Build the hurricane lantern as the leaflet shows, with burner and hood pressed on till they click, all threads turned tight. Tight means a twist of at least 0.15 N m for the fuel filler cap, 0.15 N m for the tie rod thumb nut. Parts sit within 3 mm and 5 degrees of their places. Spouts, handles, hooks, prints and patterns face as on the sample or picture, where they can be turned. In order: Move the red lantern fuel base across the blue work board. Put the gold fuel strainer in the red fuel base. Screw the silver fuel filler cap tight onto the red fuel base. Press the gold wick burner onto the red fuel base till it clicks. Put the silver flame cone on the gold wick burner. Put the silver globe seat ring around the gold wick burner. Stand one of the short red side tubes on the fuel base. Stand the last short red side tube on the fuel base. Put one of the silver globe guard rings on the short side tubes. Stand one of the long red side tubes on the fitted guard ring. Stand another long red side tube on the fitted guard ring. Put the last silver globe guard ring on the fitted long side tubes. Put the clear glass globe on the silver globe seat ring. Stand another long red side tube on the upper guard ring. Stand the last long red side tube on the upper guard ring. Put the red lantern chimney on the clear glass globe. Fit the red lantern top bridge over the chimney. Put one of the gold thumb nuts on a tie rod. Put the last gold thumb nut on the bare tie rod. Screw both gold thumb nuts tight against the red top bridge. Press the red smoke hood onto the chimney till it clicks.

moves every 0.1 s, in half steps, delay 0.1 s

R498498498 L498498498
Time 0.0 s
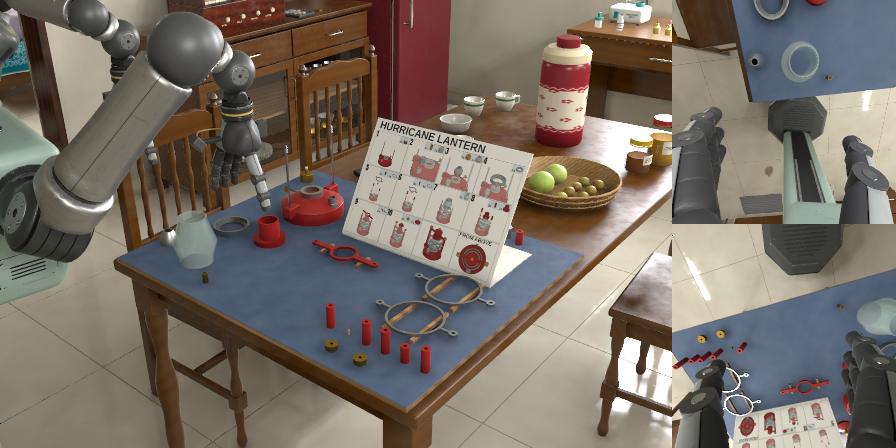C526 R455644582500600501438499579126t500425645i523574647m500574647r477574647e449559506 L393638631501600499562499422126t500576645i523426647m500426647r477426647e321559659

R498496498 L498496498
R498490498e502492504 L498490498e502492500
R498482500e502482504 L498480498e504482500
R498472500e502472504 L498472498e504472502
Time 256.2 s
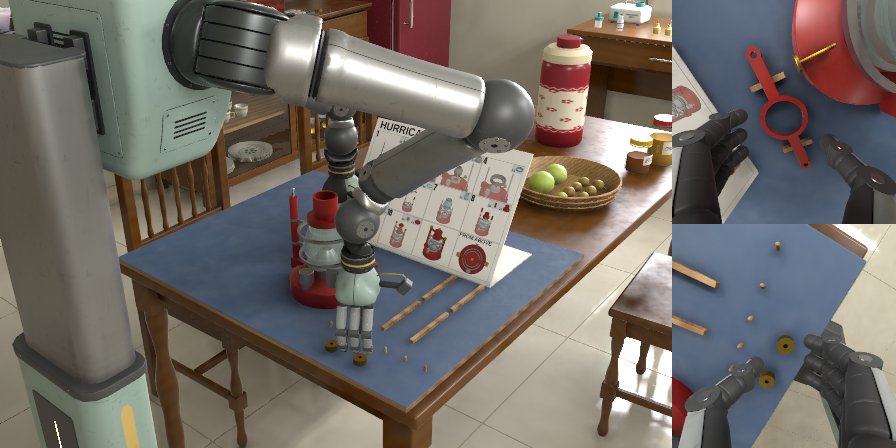C526 R509698536500600501480501402044t500469645i523530647m500530647r477529646e555581495 L503696640501600500407501464080t500549645i523452647m500451647r477452647e441586623

hold
L496514500
L496532500
L496540498
L498536498
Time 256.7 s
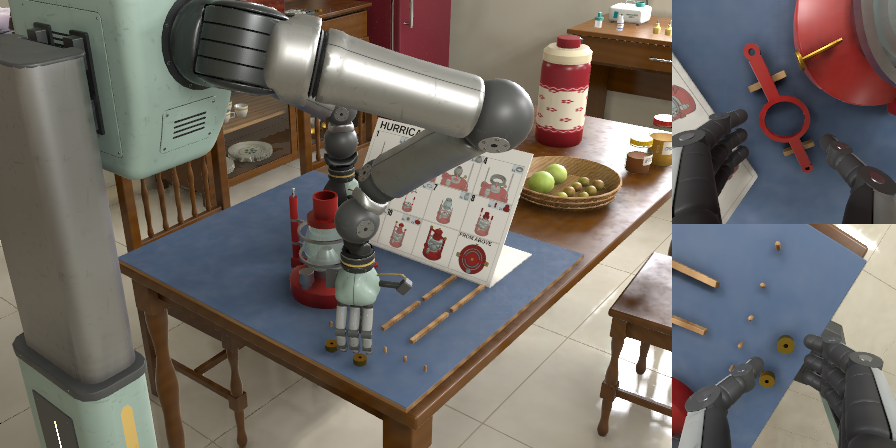C526 R509698536500600501480501402044t500469645i523530647m500530647r477529646e555581495 L503701641501600500407501464080t500549645i523452647m500451647r477452647e444590618

L496532498
L496520498
L496506498e506510482
Le498500504
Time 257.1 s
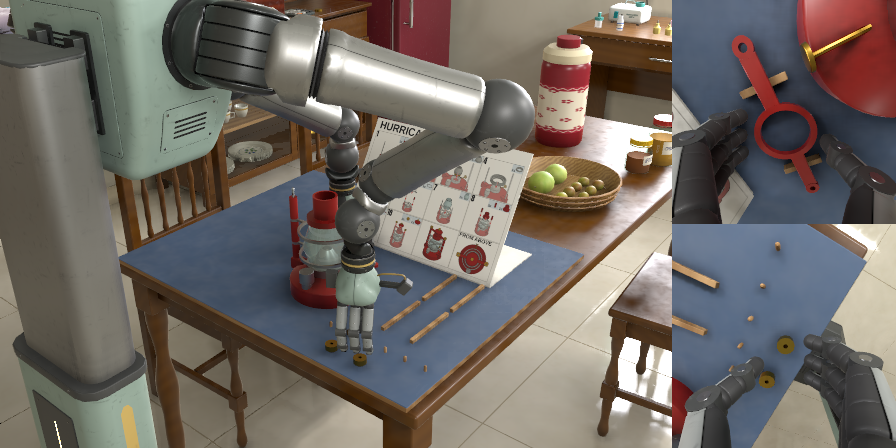C526 R509698536500600501480501402044t500469645i523530647m500530647r477529646e555581495 L504707641501600500407501464080t500549645i523452647m500451647r477452647e447596608

hold
hold
hold
hold
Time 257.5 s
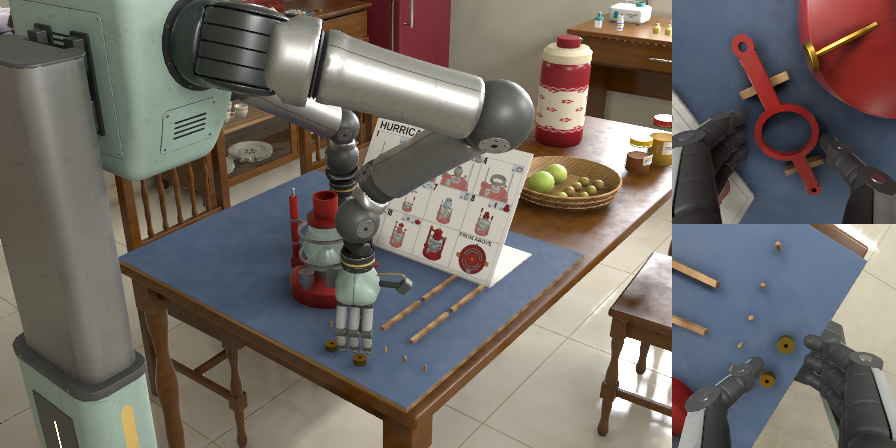C526 R509698536500600501480501402044t500469645i523530647m500530647r477529646e555582495 L504707641501600501407501464080t500549645i523452647m500451647r477452647e447595609

Lt500496500i500503500m500503500r500503500
Lt500493500i500506500m500506500r500507500
Lt500490500i500510500m500509500r500510500
Lt500490500i500511500m500511500r500511500
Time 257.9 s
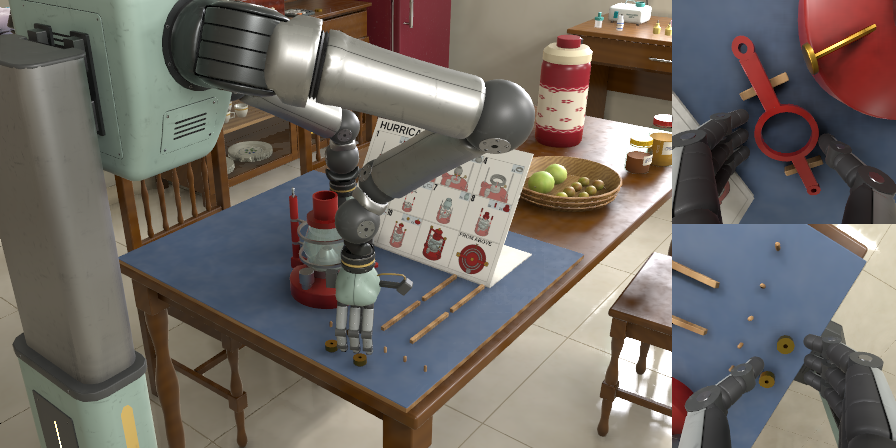C526 R509698536500600501480501402044t500469645i523530647m500530647r477529646e555582495 L504707641501600501407501464075t500547645i523455647m500454647r477455647e447595609

Lt500496500i500505500m500505500r500505500
Lt500501500i500505500m500500499r500504500
Lt500496499i500502499m500502499
Lt500489498i500504499m500506499r500504499
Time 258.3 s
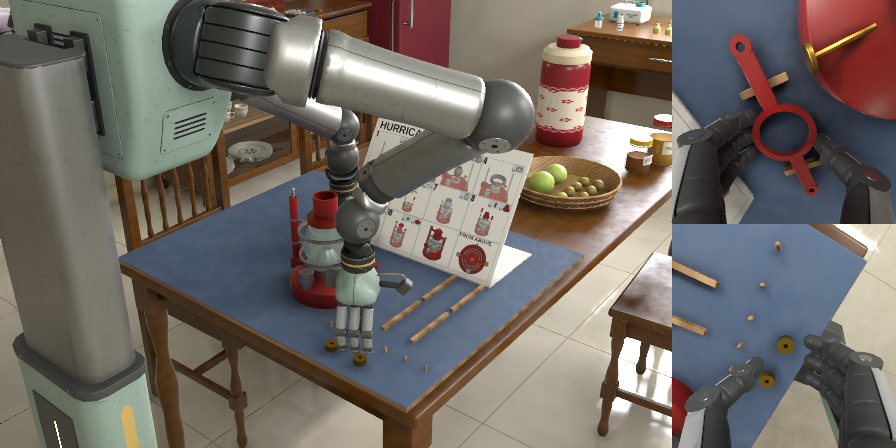C526 R509698536500600501480501402044t500469645i523530647m500530647r477529646e555582495 L504707641501600501407501464064t500542645i523463647m500460647r477464647e447595609

Lt500484497i500505499m500508499r500506499
Lt500486498i500506499
Lt500485498i500510499m500511499r500505499
Li500511499m500512499r500504500
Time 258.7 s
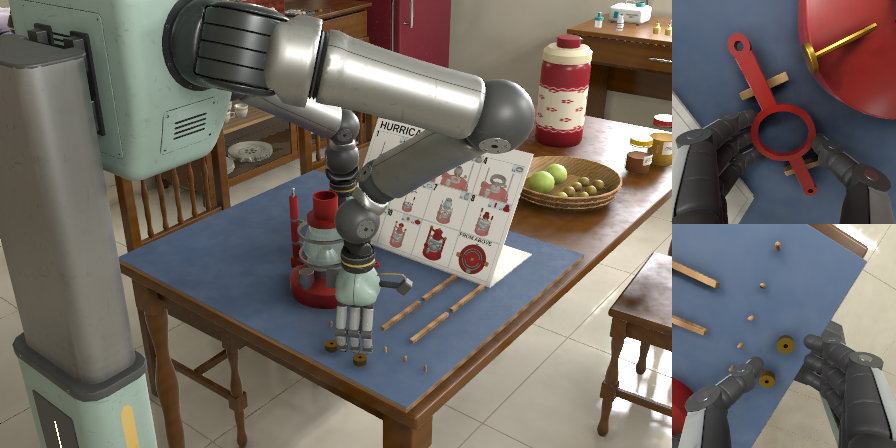C526 R509698536500600501480501402044t500469645i523530647m500530647r477529646e555582495 L504707641501600501407501464060t500538644i523463646m500460646r477469646e447595609

hold
hold
hold
R498514498 L492474496
R498532498 L492446492
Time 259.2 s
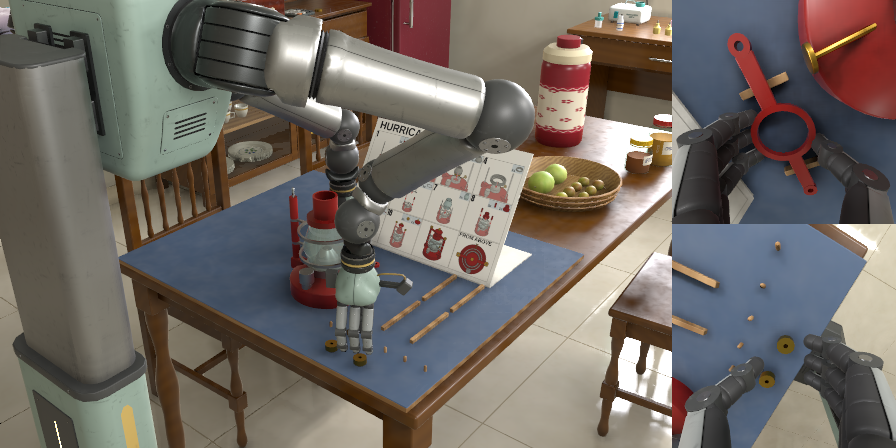C526 R509699535500600501480501402044t500469645i523530647m500530647r477529646e555582495 L504706640501600501407501464060t500538645i523463647m500461646r477472646e445594613

R498538500 L492416490500498498500
R496536500 L490398482e460434575
R496530498 L490386478e469430559
R498522498 L491384474e477436544
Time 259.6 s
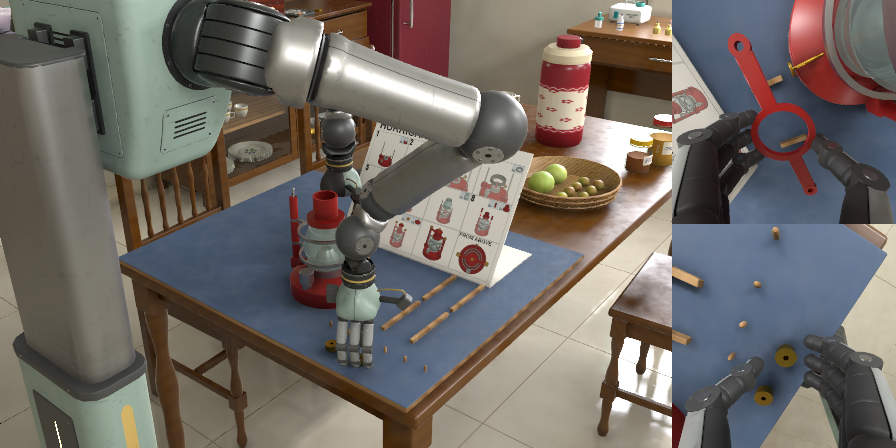C526 R509706536500600500480500402044t500469645i523530647m500530647r477529646e553586496 L503688638502600501407502463060t500538645i523463647m500461646r477472646e437584628

R500512498 L490382476e483440534
L492384478e485432526
L492390478e494418518
L490406476e502408506
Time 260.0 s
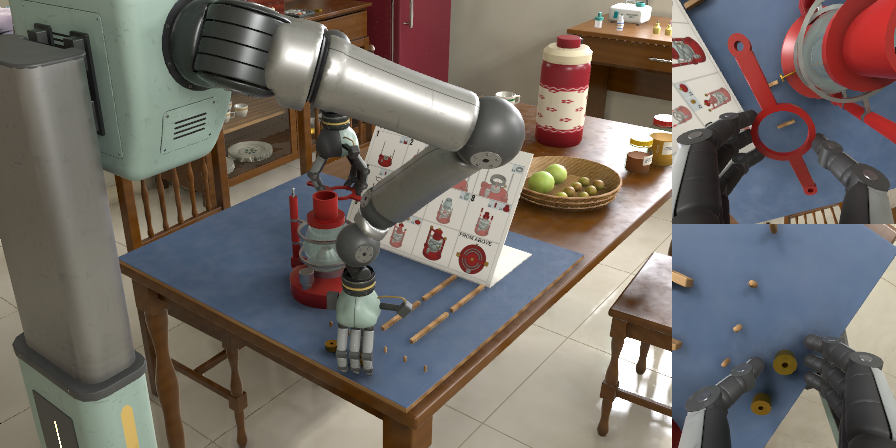C526 R509709535500600501480501402044t500469645i523530647m500530647r477529646e553588496 L501663632502600501407502463060t500538645i523463647m500461646r477472646e431568637

L487428460500498502500e506418500
L479450440e504434496
L474474421498498500500e502464496
L474484415498496500500
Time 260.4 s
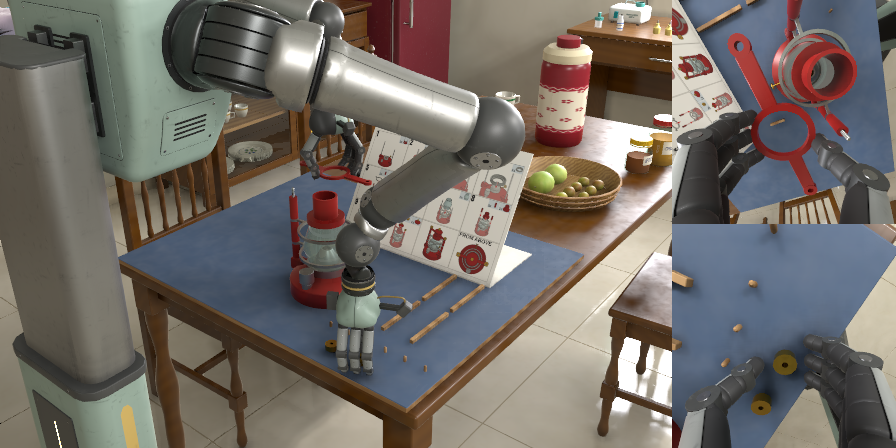C526 R510709535500600501480501402044t500469645i523530647m500530647r477529646e553588496 L498649622501600501408502462060t500538645i523463647m500461646r477472646e431551639

L478490424
L481492440500498500500
L487504462
L492518480
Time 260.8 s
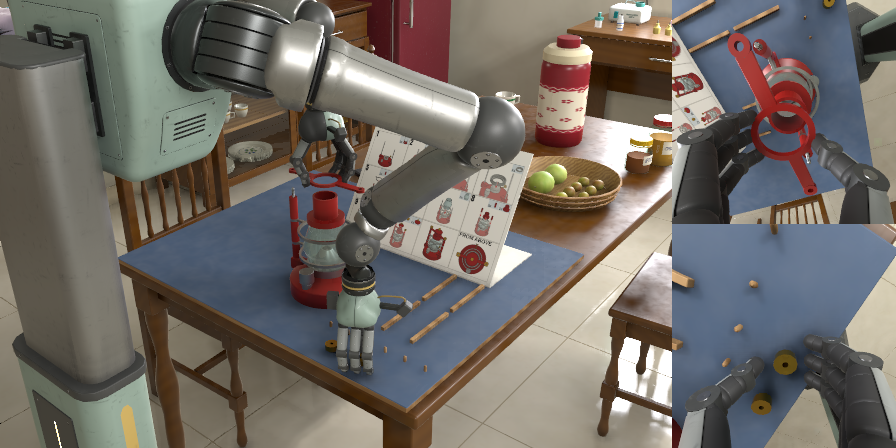C526 R509709535500600501480501402044t500469645i523530647m500530647r477529646e553588496 L494648607501600501408502460060t500538645i523463647m500461646r477472646e432549638

L494516492
L496506500
hold
hold
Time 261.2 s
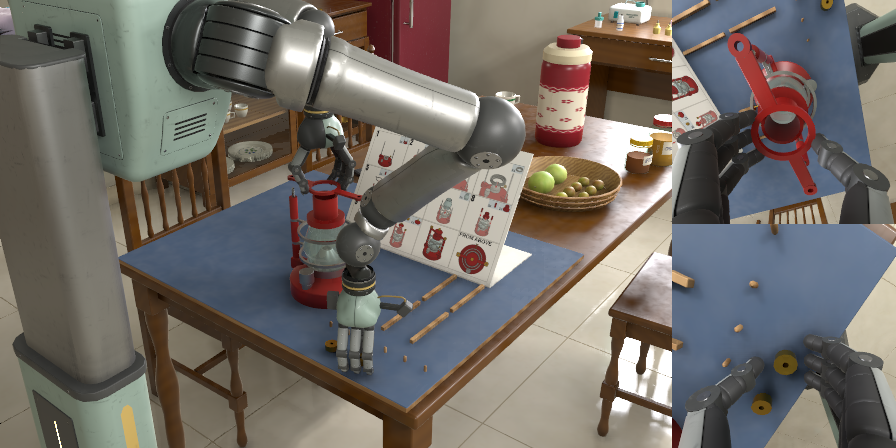C526 R510709535500600501480501402044t500469645i523530647m500530647r477529646e553588496 L493651605501600501408501460060t500538645i523463647m500461646r477472646e433551637

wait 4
R498500498
hold
hold
R498498500
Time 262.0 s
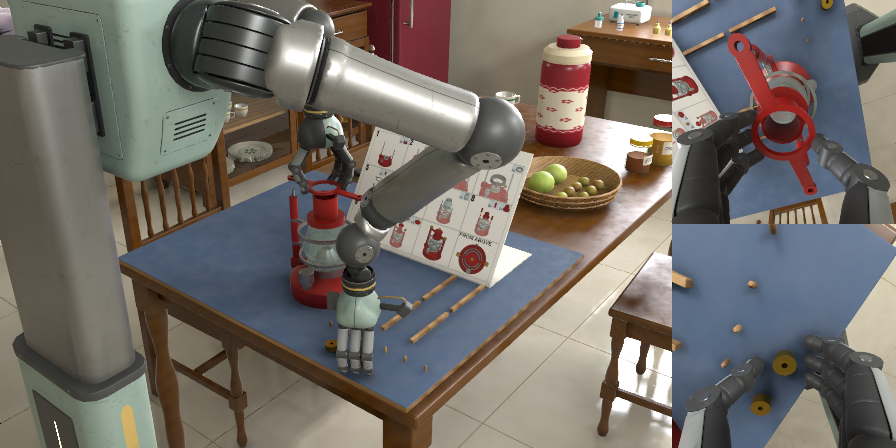C526 R510709535500600501480501402044t500469645i523530647m500530647r477529646e553588496 L493651605501600501408501460060t500538645i523463647m500461646r477472646e433552637

Rt500503500i500497500m500497500r500498500 L498500500
Rt500507500i500493500m500493500r500494500 L498506500
Rt500510500i500490500m500490500r500491500 L498510500
Rt500505500i500497500m500497500r500497500 L496510500
Rt500504499i500498499m500498499r500498500 L496508500
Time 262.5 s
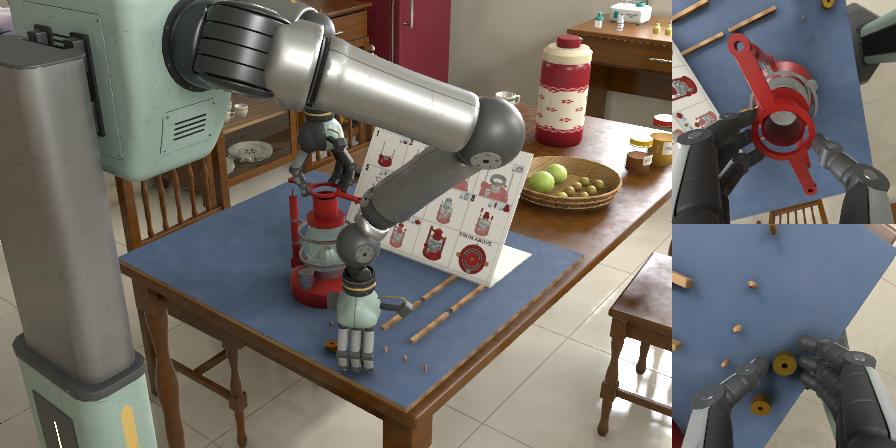C526 R510709535500600501480501402030t500475645i523523647m500523647r477523646e553588496 L493652605501600501408501460060t500538645i523463647m500461646r477472646e433552637

Rt500501500i500499500m500499500 L496508500
Rt500504500i500495500m500496500r500496500 L498508500
Rt500504500 L498508500
Rm500496500r500496500 L498510498
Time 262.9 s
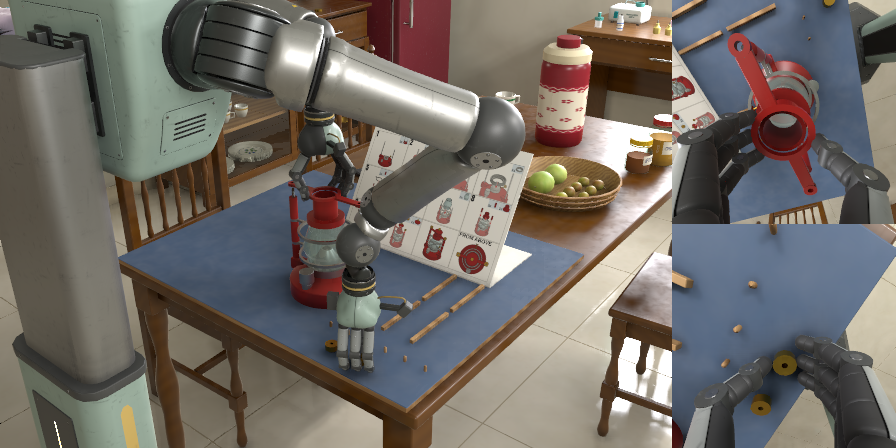C526 R510709535500600501480501402024t500479645i523519647m500520646r477520646e553588496 L493655605501600501408501460060t500538645i523463647m500461646r477472646e434554637

Rt500503499m500498500r500499500 L496512498
Rt500508497i500497499m500496499r500497499 L496510500
Rt500513495i500494498m500493498r500495498
hold
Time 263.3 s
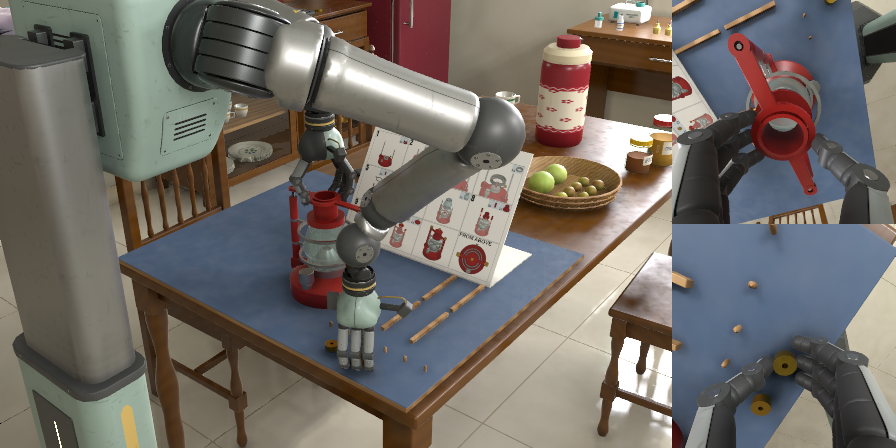C526 R510709535500600501480501402021t500482644i523517646m500520647r477518646e553588496 L493657605501600501408501460060t500538645i523463647m500461646r477472646e434556637

Rt500510497i500495499m500490497r500496499 Lr500502499
Rt500508498m500489497
Rt500506498i500499500m500490497 L496502498
Rt500504499i500501501m500491498r500501501 L496510500
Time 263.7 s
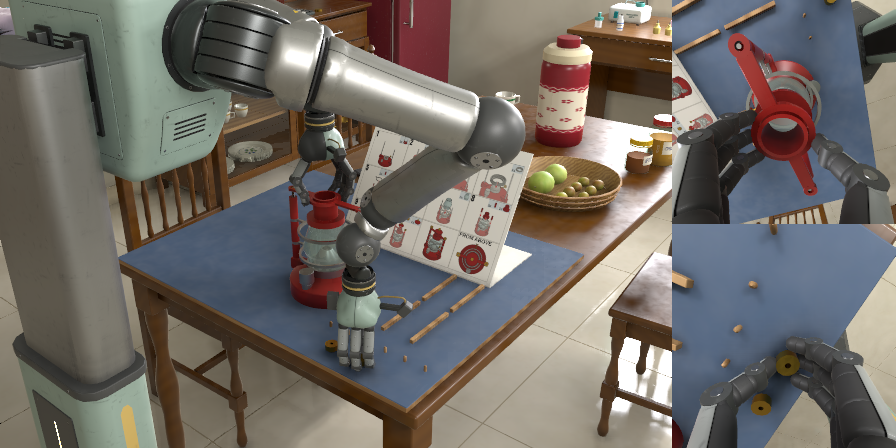C526 R510709535500600501480501402019t500484643i523511645m500521647r477513644e553588496 L493657605501600501408501460059t500538645i523463647m500461646r477472645e434556637

Rt500502500i500503501m500493498r500502501 L496516500
Rt500501500i500503501r500503501 L498516500
Rt500500501i500503501m500494499r500503501 L498512500
Rm500495499
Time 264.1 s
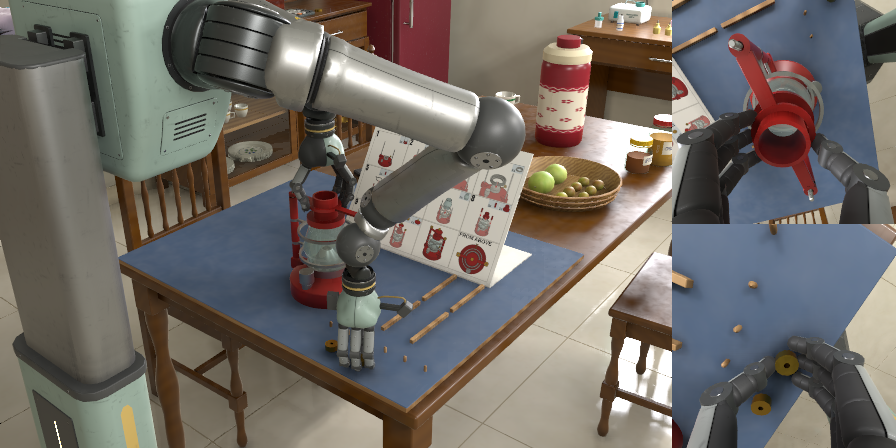C526 R510709535500600501480501402021t500482645i523514646m500521647r477516645e553588496 L493661605501600501408501460059t500538645i523463647m500461646r477472645e434558636

Rt500500499i500502501r500502501
Rt500501499i500502500
Rt500501499m500497499
R498490502t500501500r500501500 Lt500492500i500506500m500507500r500501500
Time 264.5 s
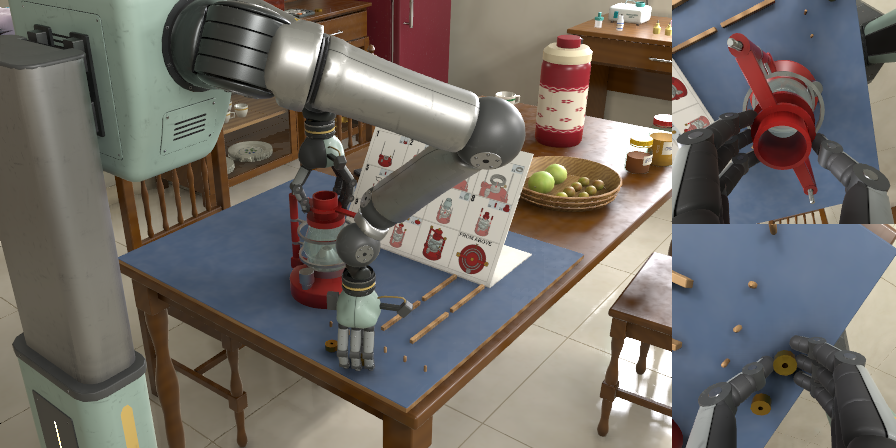C526 R510709535500600501480501402021t500481645i523516646m500520647r477517646e553588496 L493661605501600501408501460059t500538645i523463647m500461646r477472645e434558637

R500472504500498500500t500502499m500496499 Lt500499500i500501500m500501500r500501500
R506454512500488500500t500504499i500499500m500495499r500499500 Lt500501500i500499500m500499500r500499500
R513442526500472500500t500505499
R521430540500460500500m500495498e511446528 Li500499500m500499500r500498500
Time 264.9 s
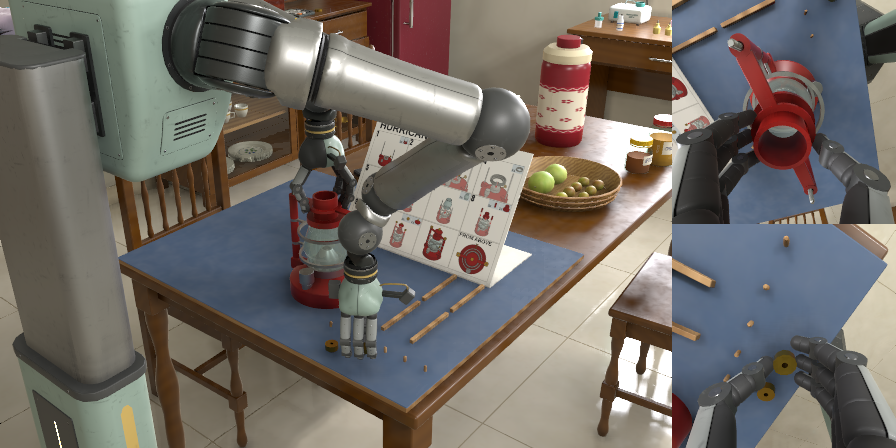C526 R511700538500600501490501400021t500481645i523516646m500520647r477517646e555582496 L493661605501600501408501460063t500540645i523462647m500459647r477472645e434558637

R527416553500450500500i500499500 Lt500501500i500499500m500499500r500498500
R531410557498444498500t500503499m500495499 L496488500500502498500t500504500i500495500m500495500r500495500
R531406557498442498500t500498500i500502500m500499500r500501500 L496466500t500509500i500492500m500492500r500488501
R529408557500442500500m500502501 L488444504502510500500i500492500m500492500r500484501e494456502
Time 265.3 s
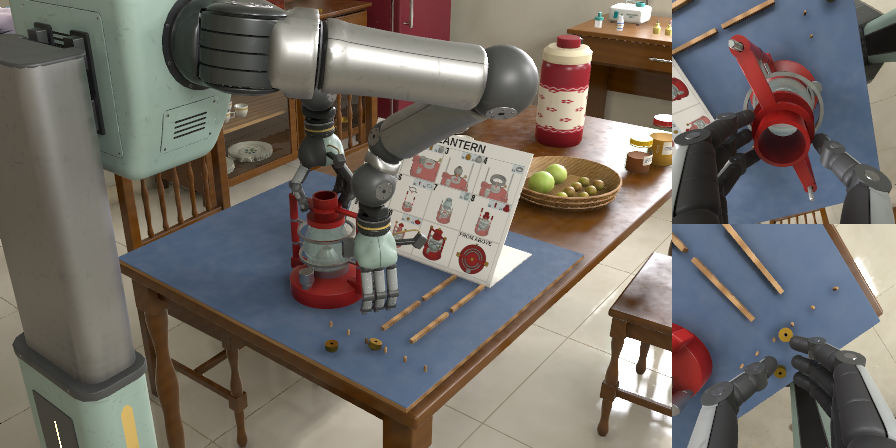C526 R518683549500600501526501403014t500484644i523515646m500515646r477517646e557571501 L493659605502600501408502461068t500542645i523459647m500456647r477468646e434558637

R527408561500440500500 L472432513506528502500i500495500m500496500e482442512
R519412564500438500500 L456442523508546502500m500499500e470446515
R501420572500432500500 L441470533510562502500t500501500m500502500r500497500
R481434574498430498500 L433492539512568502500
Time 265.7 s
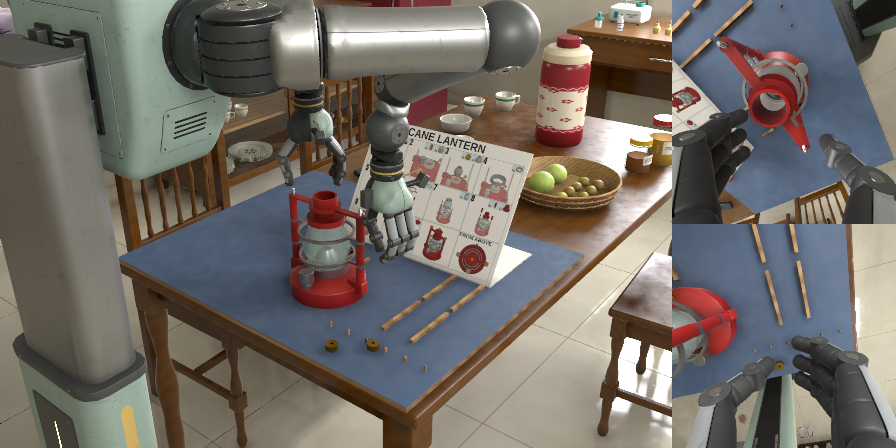C526 R523662564500600501572501431019t500481645i523517646m500517647r477518646e557555510 L485647610502600506400502493079t500548645i523453647m500451647r477454647e427545641

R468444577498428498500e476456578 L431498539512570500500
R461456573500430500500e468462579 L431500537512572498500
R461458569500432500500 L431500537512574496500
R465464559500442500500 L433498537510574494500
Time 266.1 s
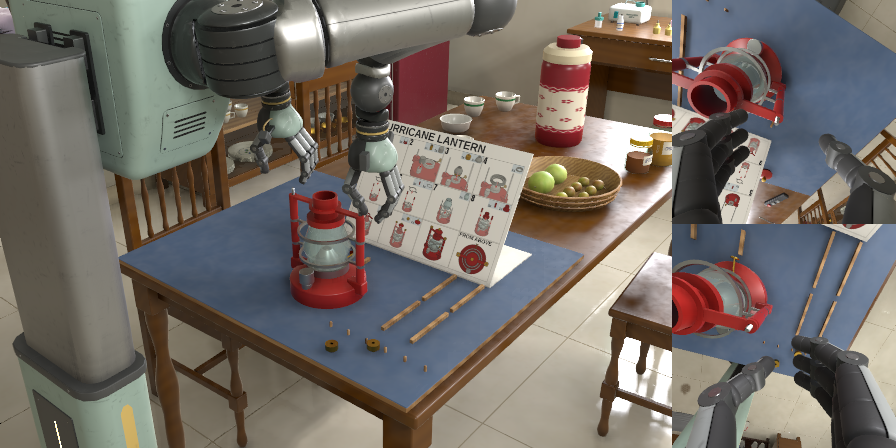C526 R515651581500600500597500478019t500481645i523517646m500517647r477518646e551546526 L470647619509599513411501546078t500548645i523453647m500453647r477454647e413540647

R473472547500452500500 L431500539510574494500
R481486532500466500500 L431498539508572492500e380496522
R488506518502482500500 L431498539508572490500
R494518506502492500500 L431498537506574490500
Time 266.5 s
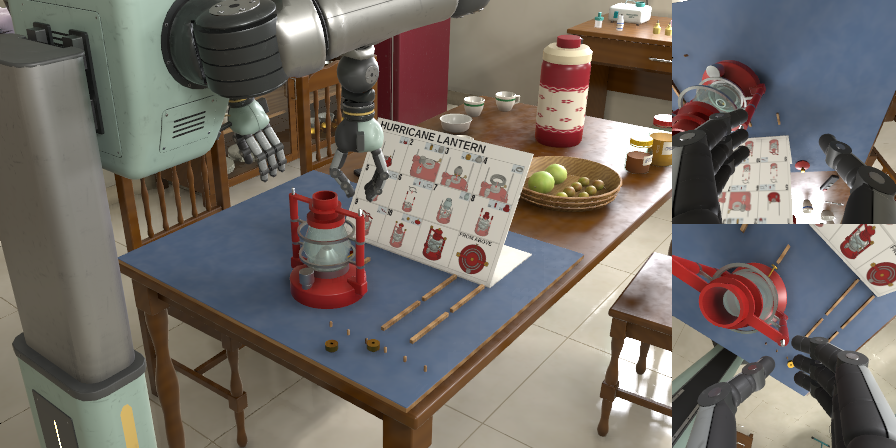C526 R511648589500600500600500504019t500481645i523517646m500517647r477518646e547543533 L457647627520597512444501583078t500548645i523453647m500453647r477454647e394539652

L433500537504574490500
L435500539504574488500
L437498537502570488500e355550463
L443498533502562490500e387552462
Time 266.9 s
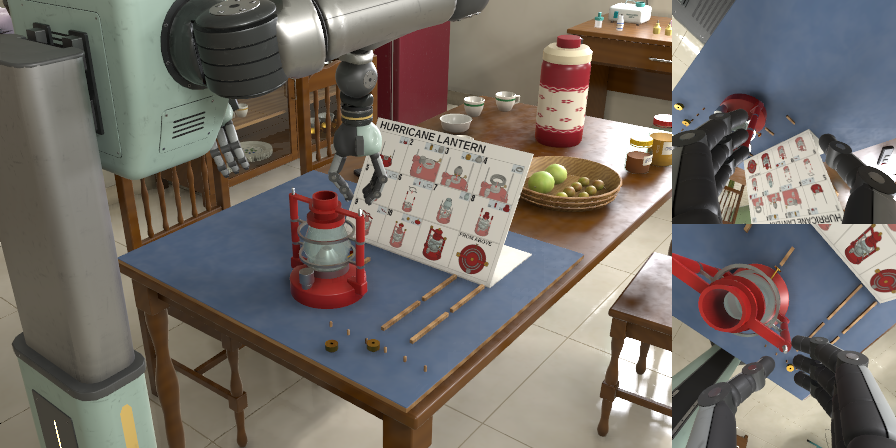C526 R511650590500600501600500506019t500481645i523517646m500517647r477518646e546545534 L443647636533595501495501600078t500548645i523453647m500453647r477454647e358545650

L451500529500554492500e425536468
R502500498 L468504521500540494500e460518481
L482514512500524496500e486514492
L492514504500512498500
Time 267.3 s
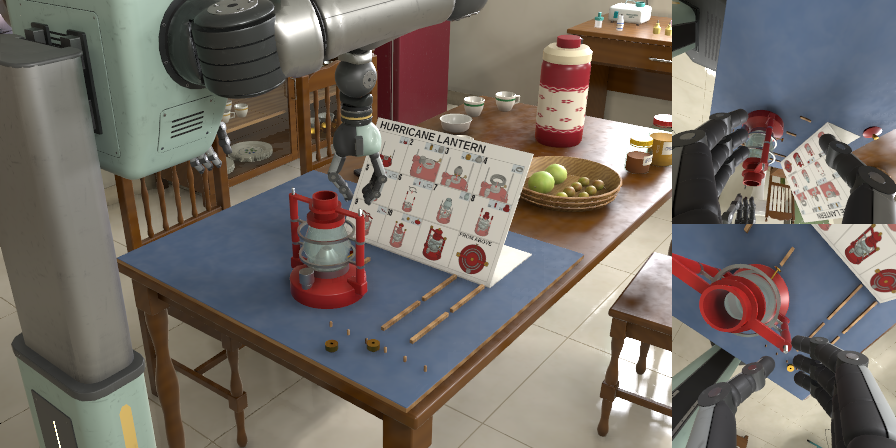C526 R511650590500600501600500506019t500481645i523517646m500517647r477518646e546545534 L434649642537592488532500595078t500548645i523453647m500453647r477454647e339554642

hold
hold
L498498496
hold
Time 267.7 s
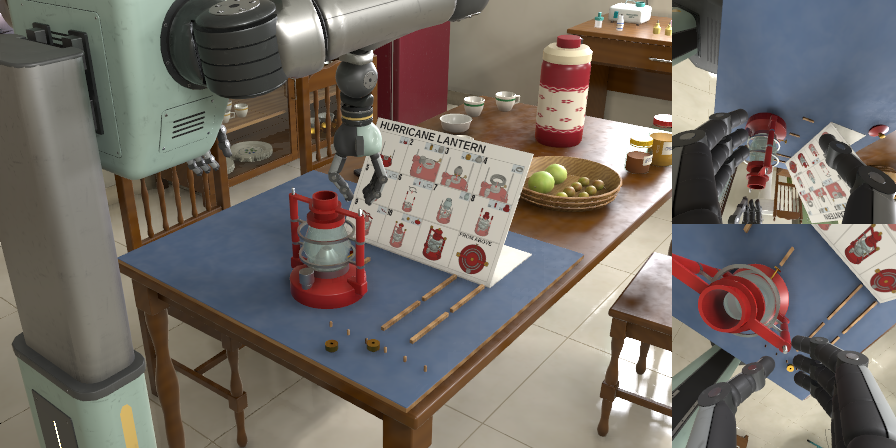C526 R511650590500600501600500506019t500481645i523517646m500517647r477518646e546545534 L433649642537592487534500594078t500548645i523453647m500453647r477454647e338554642

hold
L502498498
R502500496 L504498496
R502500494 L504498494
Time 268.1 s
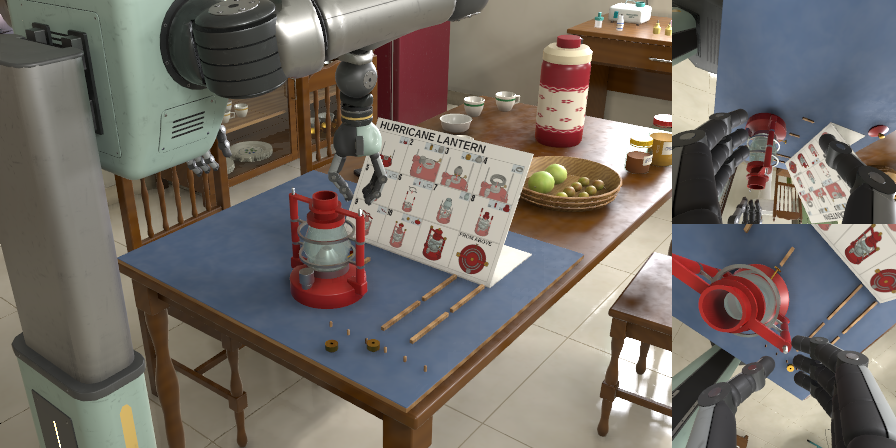C526 R511650590500600501600500506019t500481645i523517646m500517647r477518646e546545534 L433650642537592487534500594078t500548645i523453647m500453647r477454647e339554642

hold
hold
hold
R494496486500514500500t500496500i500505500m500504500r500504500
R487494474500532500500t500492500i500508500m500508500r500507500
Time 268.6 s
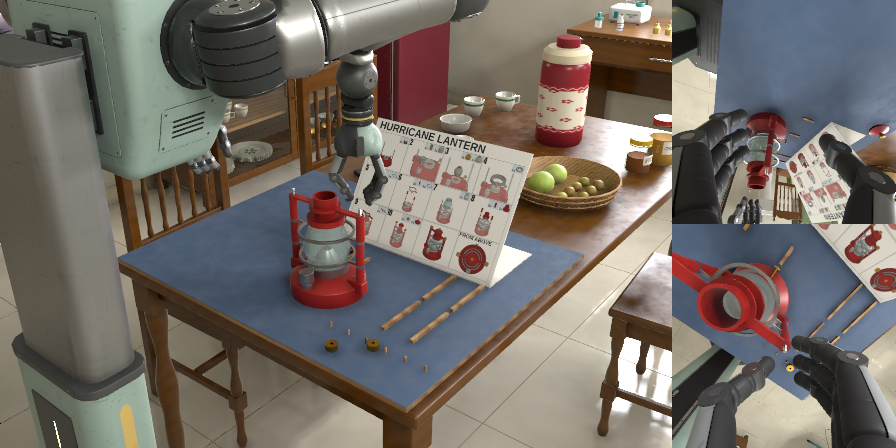C526 R511650589500600501600500504019t500481645i523517646m500518647r477518646e547545533 L434650642537592487534500594078t500548645i523453647m500453647r477454647e339554642

R481492460500548500500t500490500i500511500m500510500r500510500 L502498496
R477490450500560500500t500491500i500509500m500509500r500509500
R473490443500568500500
R471490443500570500500t500496500e510504480
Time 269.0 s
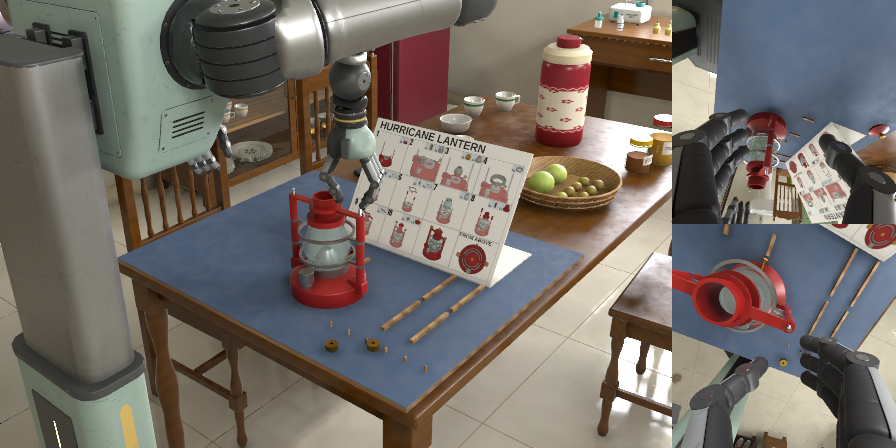C526 R507649582500600501596500472037t500472645i523527646m500527647r477527646e549546530 L434650642537592487534500594078t500548645i523453647m500453647r477454647e339554642

R473494443500570500500e508502482
R477500444500572500500e506488486
R489522446500572502500e508500482
R505548448500572500500e517530472
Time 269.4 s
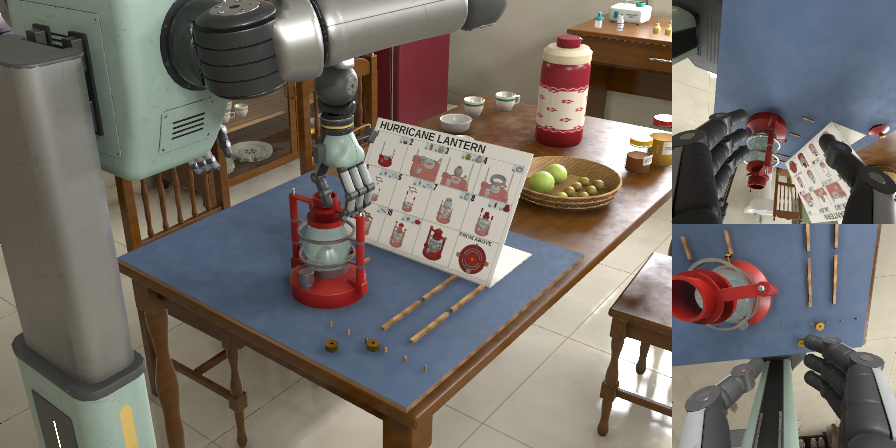C526 R501648570500600501568501426043t500469645i523530646m500530647r477530646e551546526 L434649642537592487534500594078t500548645i523453647m500453647r477454647e339554642

R519574450500568500500 L500498496
R531590455500564500500e519576454
R535596457500562500500
R537600455500562500500
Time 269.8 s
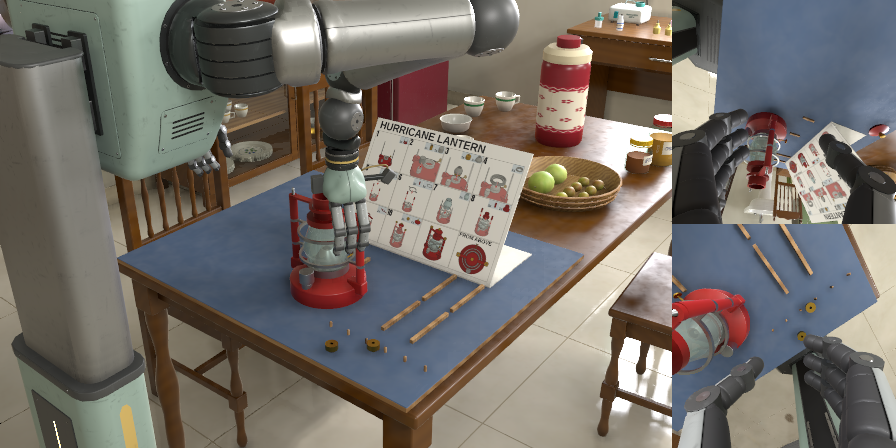C526 R504663560500600501522501402044t500468645i523530646m500530647r477530646e554557518 L434649642537592487534500594078t500548645i523453647m500453647r477454647e339554642

R535596457502558500500
R533590461502556500500
R529580465500552500500
R523566470500542500500
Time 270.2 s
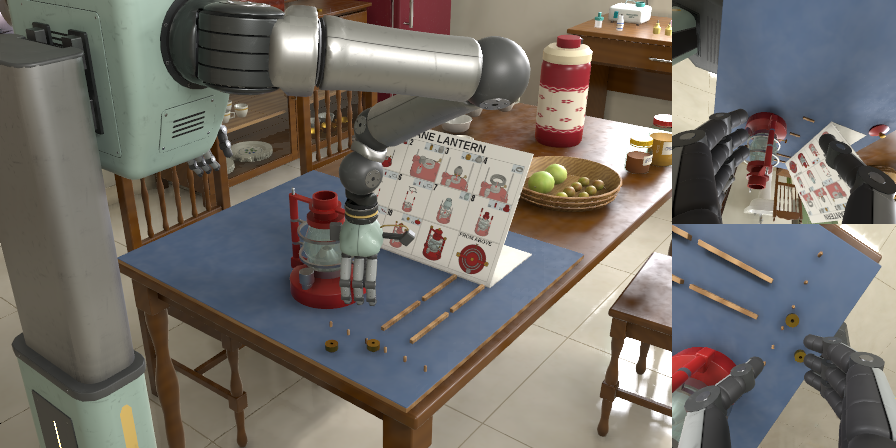C526 R513687550500600500471500404044t500468645i523530646m500530647r477530646e556574504 L434649642537592487534500594078t500548645i523453647m500453647r477454647e339554642

R514550480502526500500
R506536490502512500500
R500518496
hold
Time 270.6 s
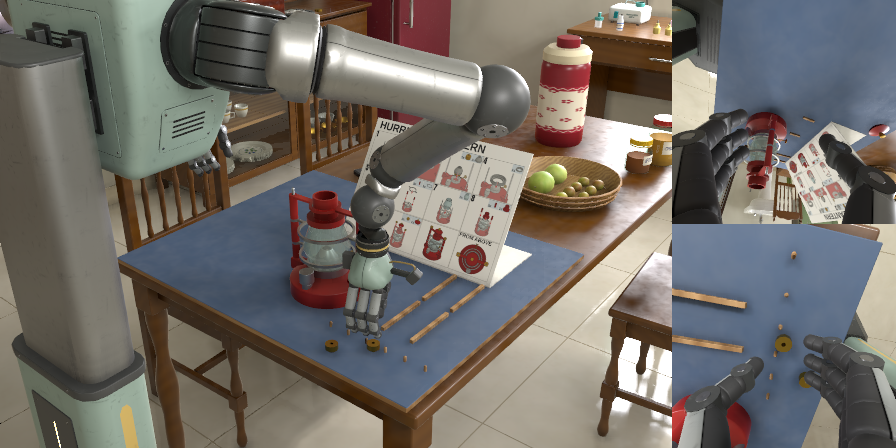C526 R516698546500600501455501411044t500468645i523530646m500530647r477530646e555579501 L434649642537592487534500594078t500548645i523453647m500453647r477454647e339554642

hold
R500498498
hold
R500508498 L500498498
R500524500
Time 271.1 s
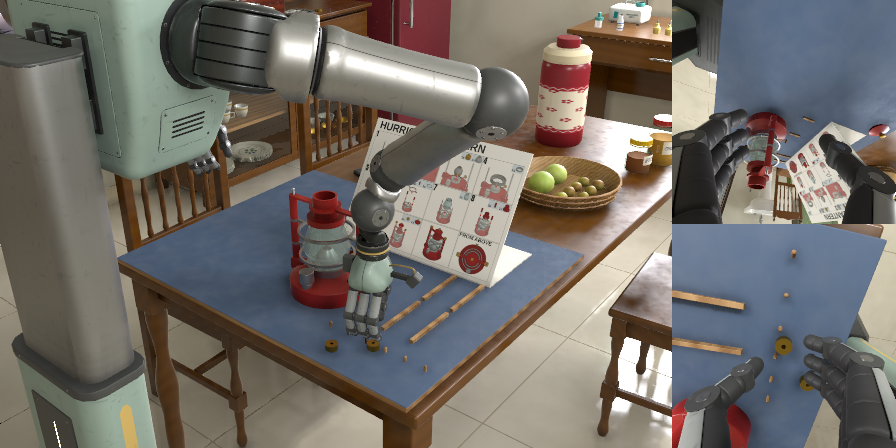C526 R516698546500600501455501411044t500468645i523530646m500530647r477530646e555580501 L434649642537592487534500594078t500548645i523453647m500453647r477454647e339554642

R500534500e492516520
R500538500
R500534498500500498500
R500528496
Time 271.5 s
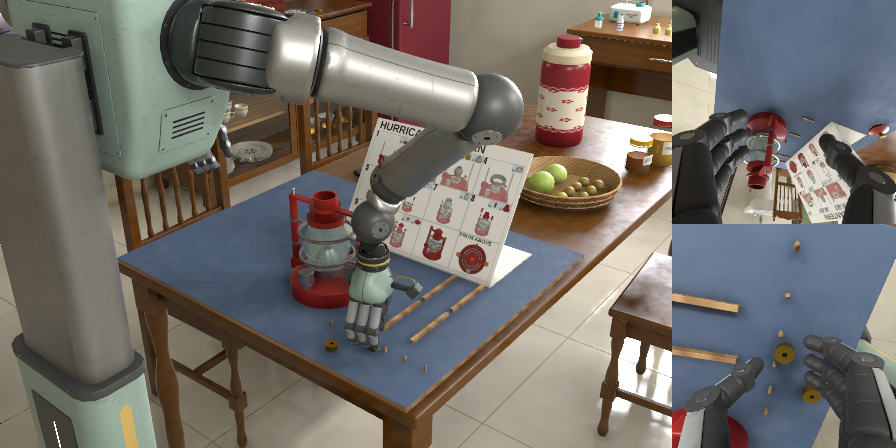C526 R516705546500600501455501411044t500468645i523530646m500530647r477530646e554583504 L434649642537592487534500594078t500548645i523453647m500453647r477454647e339554643

R500516498
R500506498
hold
hold
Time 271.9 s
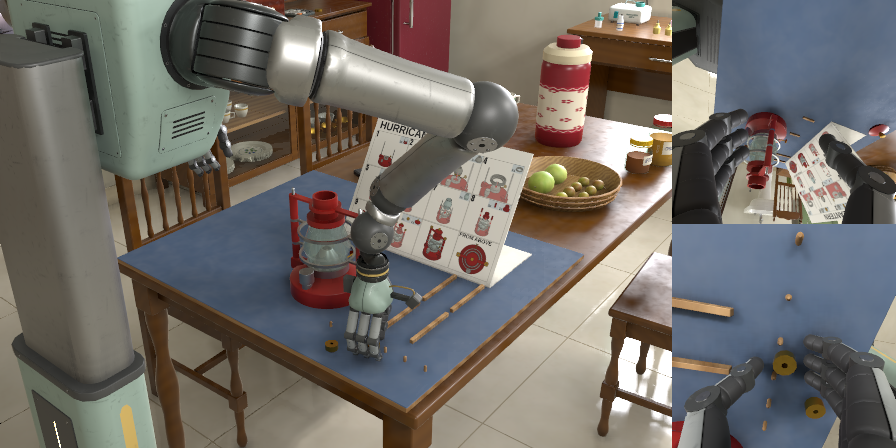C526 R516709546501600500455501411044t500468645i523530646m500530647r477530646e553585505 L434649642537592487534500594078t500548645i523453647m500453647r477454647e339554642

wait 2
Rt500503500i500497500m500496500r500497500
Rt500507500i500494500m500493500r500493500
Rt500510500i500491500m500490500r500490500
Rt500510500i500490500m500495500r500494500
Rt500505500i500496500m500495500r500495500
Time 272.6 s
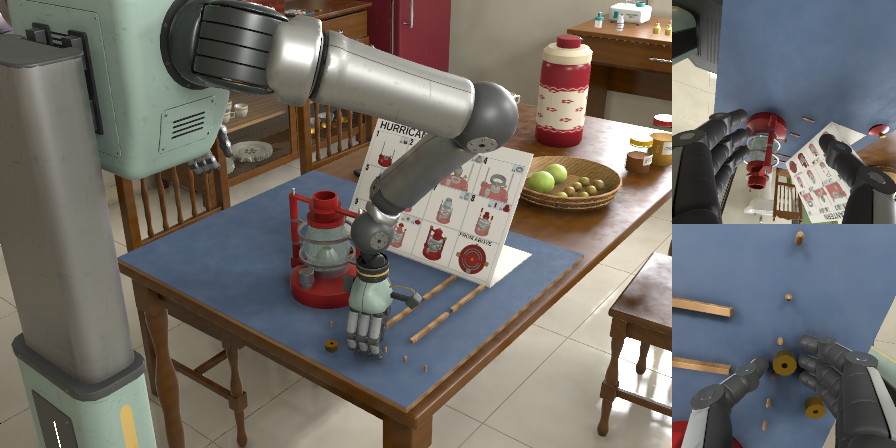C526 R516709546501600500455501411029t500475645i523523646m500522647r477522646e553585505 L434649642537592487534500594078t500548645i523453647m500453647r477454647e339554642

Rt500504500i500496500m500496500r500496500
Rt500503499i500499500m500497499r500498500
Rt500508497i500497499m500496498r500497499
Rt500513495i500495498m500493497r500495498
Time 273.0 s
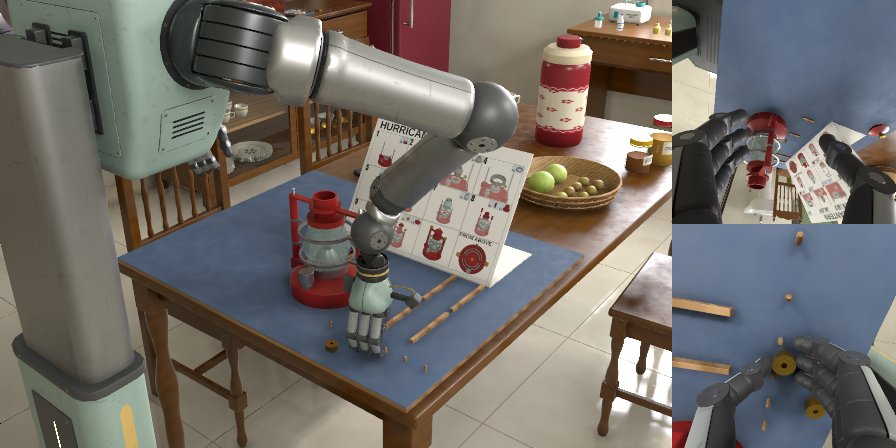C526 R516709546501600500455501411023t500479645i523519646m500520647r477519646e553585505 L434649642537592487534500594078t500548645i523453647m500453647r477454647e339554642

Rr500495498
Ri500496499m500490497r500496499
Rm500487497
Rt500507498i500498500r500498500
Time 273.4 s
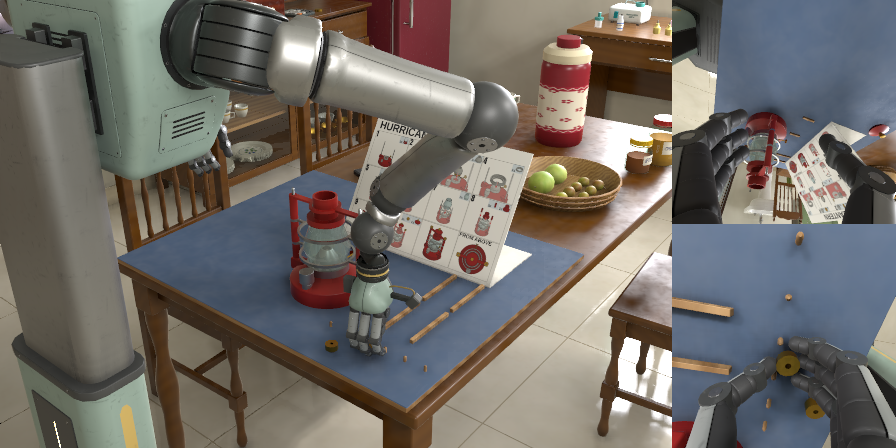C526 R516709546501600500455501411021t500484643i523514644m500523647r477513645e553585505 L434649642537592487534500594078t500548645i523453647m500453647r477454647e339554642

Rm500486496
Rt500508498
R498488500t500507498m500487496
R496470502500496500500t500506498m500489497
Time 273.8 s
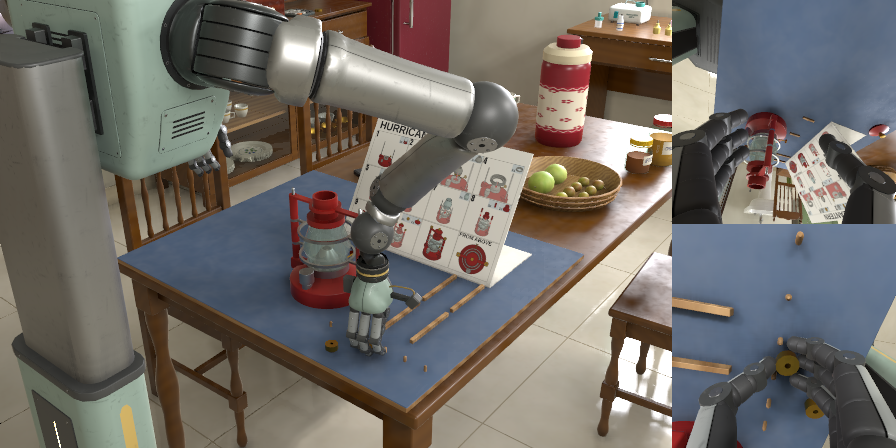C526 R516709546501600500455501411021t500483644i523513644m500522647r477512645e553585505 L434649642537592487534500594078t500548645i523453647m500453647r477454647e339554642

R490450510500486500500t500505499i500501501m500490498r500501501
R478432524500472500500t500503499i500502501m500491498r500502501
R467418535500460500500t500502500
R461406543500450500500t500501500i500502501m500492498r500502501
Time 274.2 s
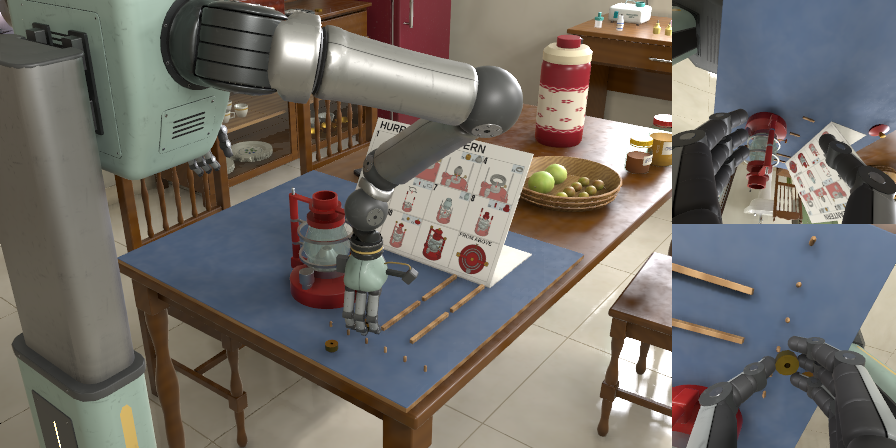C526 R513696550500600501469501405022t500483644i523514645m500522648r477513645e554580506 L434649642537592487534500594078t500548645i523453647m500453647r477454647e339554642

R459402543500448500500t500501500i500502501m500493498r500502501e497440560
R459400543498448500500t500501500i500503501r500502501
R463398547498444500500m500494498r500502500
R473404553500440500500t500501499m500495498r500502500
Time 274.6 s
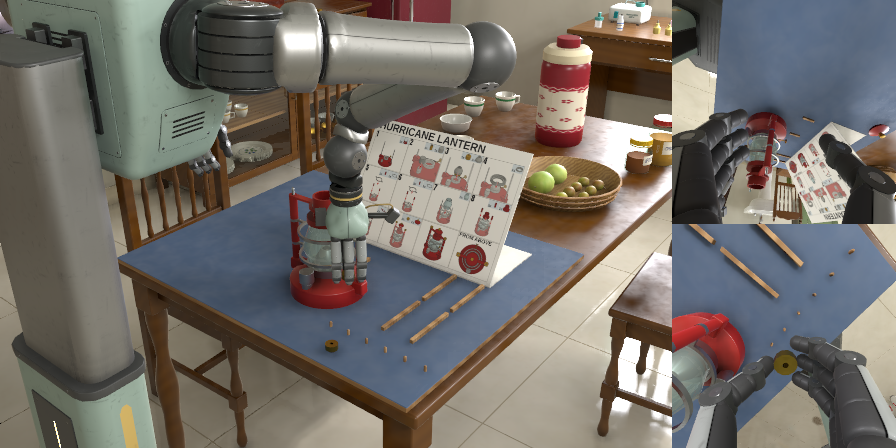C526 R504675561500600501509501400023t500481645i523516646m500521647r477515646e553567519 L434649642537592487534500594078t500548645i523453647m500453647r477454647e339554642

R491410562500432500500m500496499
R513426566498428500500t500501499i500501500
R529438571500428500500t500504499i500500499m500495499e485442526
R535448569500432502500t500507498i500498499m500493498r500498499e486448522
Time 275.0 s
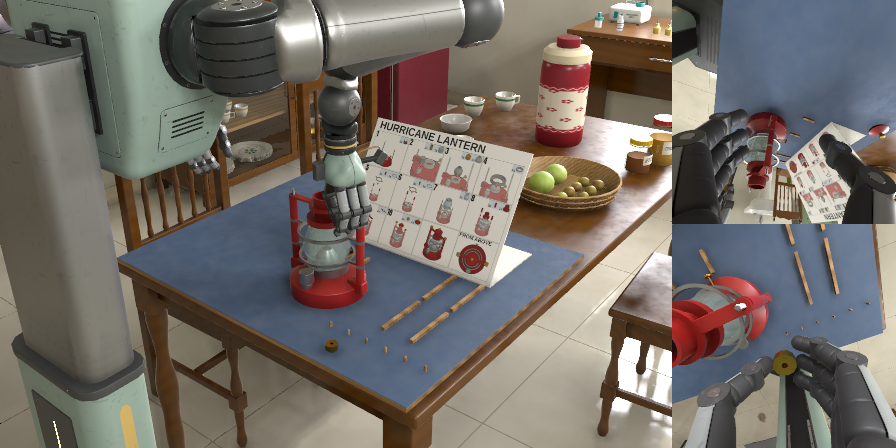C526 R504655577500600501564500423023t500480645i523517646m500520647r477517646e549550529 L434650642537592487534500594078t500548645i523453647m500453647r477454647e339554642

R533456559500440500500t500509497i500497499m500492498r500497499
R527464549502450500500r500497499
R519484532502466500500t500507498
R510508516500482500500t500505499m500492498
